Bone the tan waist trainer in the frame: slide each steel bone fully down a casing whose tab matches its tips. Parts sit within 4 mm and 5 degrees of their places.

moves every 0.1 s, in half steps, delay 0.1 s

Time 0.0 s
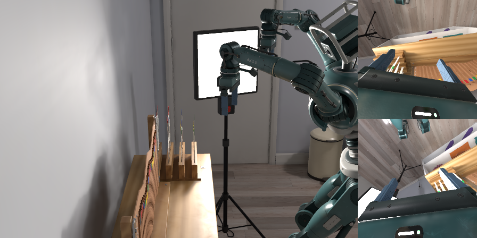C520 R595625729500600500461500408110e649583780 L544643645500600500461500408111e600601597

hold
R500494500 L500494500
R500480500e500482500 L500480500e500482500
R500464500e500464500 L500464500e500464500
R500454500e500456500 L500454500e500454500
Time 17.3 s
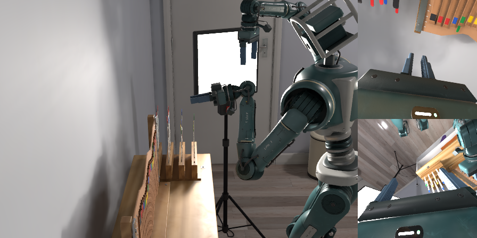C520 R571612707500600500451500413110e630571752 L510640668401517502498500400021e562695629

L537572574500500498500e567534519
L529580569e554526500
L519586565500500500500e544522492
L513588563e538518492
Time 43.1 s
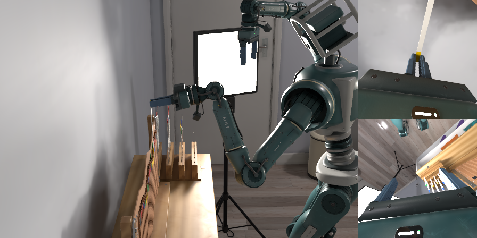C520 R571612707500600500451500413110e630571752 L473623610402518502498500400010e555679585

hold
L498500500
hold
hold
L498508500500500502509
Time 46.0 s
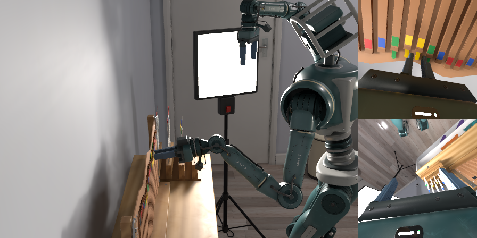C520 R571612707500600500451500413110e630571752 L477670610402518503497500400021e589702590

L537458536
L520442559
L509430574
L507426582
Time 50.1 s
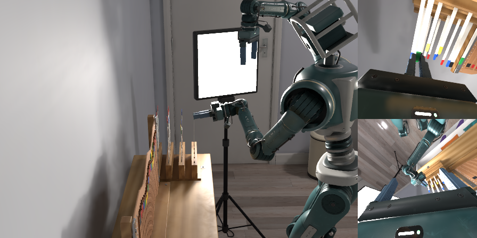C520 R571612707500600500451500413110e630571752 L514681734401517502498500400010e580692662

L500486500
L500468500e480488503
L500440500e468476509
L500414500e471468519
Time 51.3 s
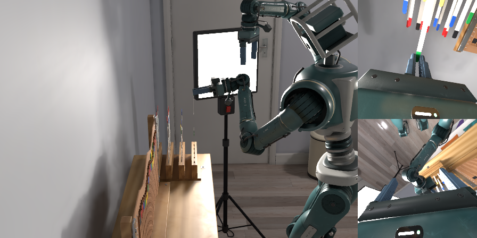C520 R571612707500600500451499413110e630571752 L513648721402517502498500400010e570686662

L495502390
L495502390
L493502392
L489502389
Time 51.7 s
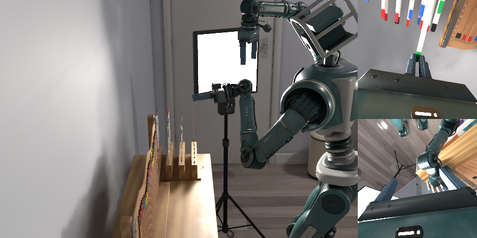C520 R571612707500600500451499413110e630571752 L512648697401517502498500400010e568695647

L478500393
L466500399
L454500402e491506418
L446500406500500500500e490500415
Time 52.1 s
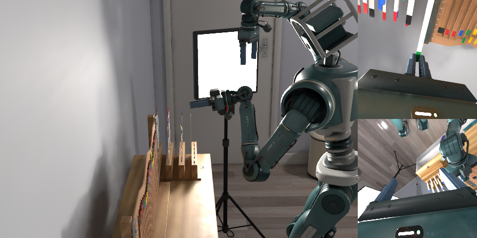C520 R571612707500600500451499413110e630571752 L507648674401517502498500400010e568699630

L442500407e493496418
L442500407
L444500408
L446500408
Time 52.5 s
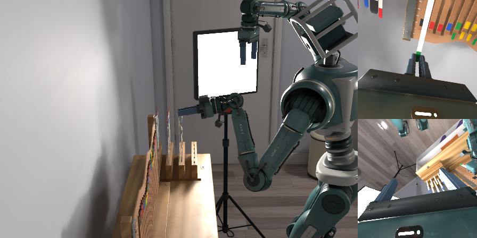C520 R571612707500600500451500413110e630571752 L495648654402517502498500400010e567699612

L452500404
L462500400
L474500395
L482500393e533486427
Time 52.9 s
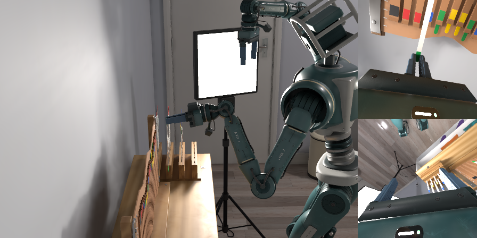C520 R571612707500600500451500413110e630571752 L485648633402517502498500400010e570697596

L487498391
L490498394
L490494394
L490486394
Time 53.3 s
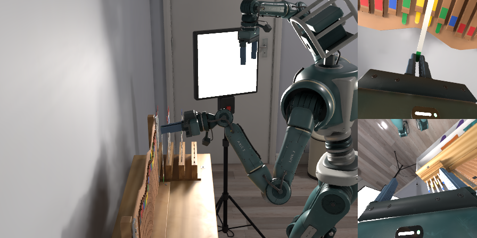C520 R571612707500600500451500413110e630571752 L482648610402517502498500400010e578694582

L492466402
L492444410
L493428420
L493420426500500500500
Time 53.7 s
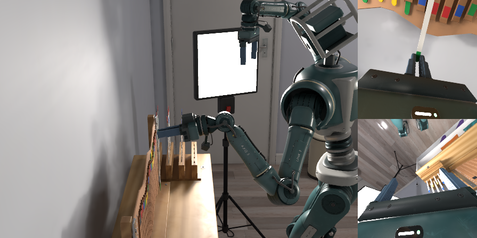C520 R571612707500600500451500413110e630571752 L480641588402517502498500400010e580688572

L493418430
L493422434
L490434442
L484446451
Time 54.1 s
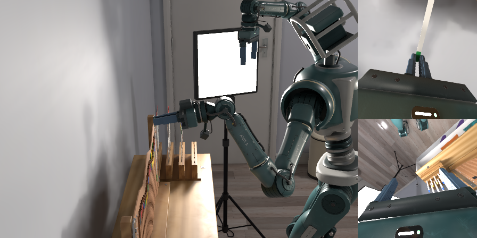C520 R571612707500600500451500413110e630571752 L478623572402518502497500400010e573676565

L471466465
L463484476
L466498489
L476500495
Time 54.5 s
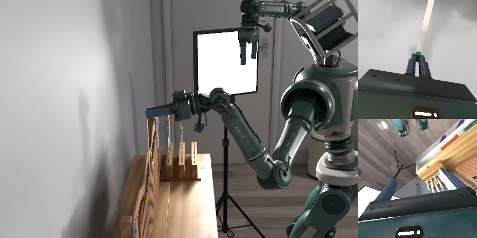C520 R571612707500600500451500413110e630571752 L472616564402518502498500400010e569667561

L488500498
hold
hold
hold
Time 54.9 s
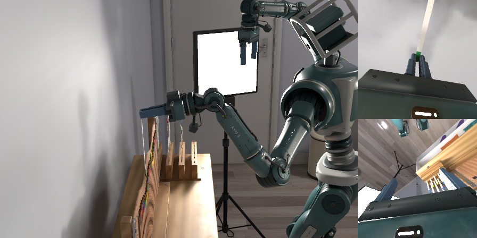C520 R571612707500600500451500413110e630571752 L469616563402518502498500400010e568665561

L498510500500500502509
L498520500
L500526500
L500530500e514520503
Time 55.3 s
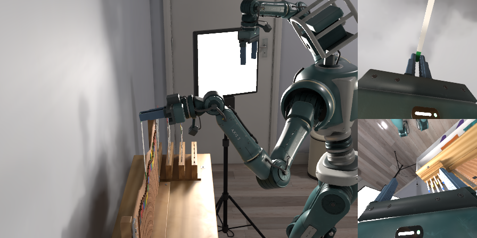C520 R571612707500600500451500413110e630571752 L469618563402518502498500400011e569667562

L502546500500500500509
L504566500
L504586500
L504602502
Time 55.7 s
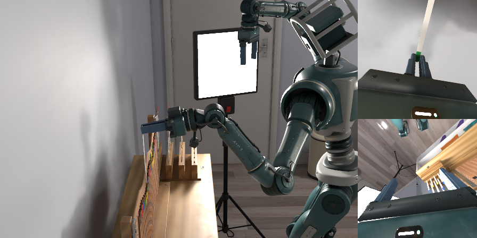C520 R571612707500600500451500413110e630571752 L470630563402517502498500400011e573675564

L506610502
L504608500
L502594500
L500576500
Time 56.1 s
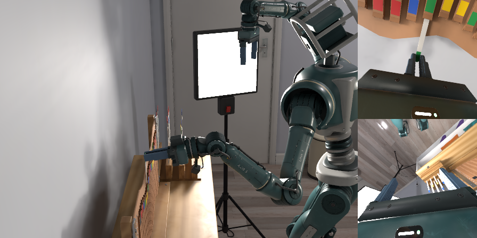C520 R571612707500600500451500413110e630571752 L471653564402517502498500400011e582688571

L500556500
L500540500
L500530500
L500532500
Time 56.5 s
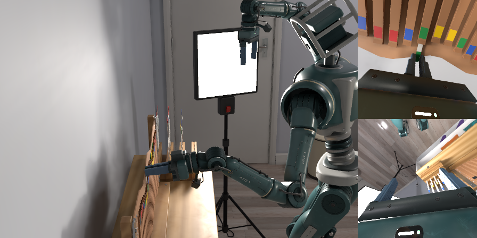C520 R571612707500600500451500413110e630571752 L471663564401516502498500400011e587693575

L500532500
L498522500
L498510500
hold
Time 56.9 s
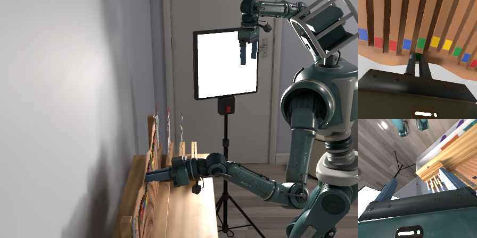C520 R571612707500600500451500413110e630571752 L471668564402517502498500400011e589695576

hold
L512498499500500498510
L528494499
L542486502
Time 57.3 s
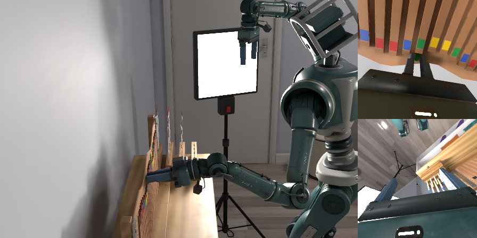C520 R571612707500600500451500413110e630571752 L473668564402518502498500400021e590695576

L548478510
L541466534
L526452557
L511442573
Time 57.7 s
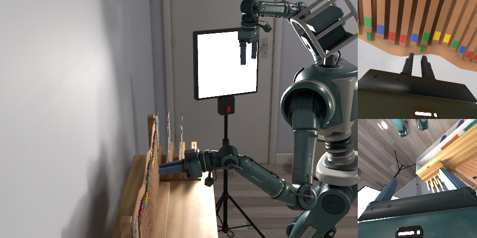C520 R571612707500600500451500413110e630571752 L482662569402518502498500400021e596697576

L505438582
L502438588
L502442590
L502446594
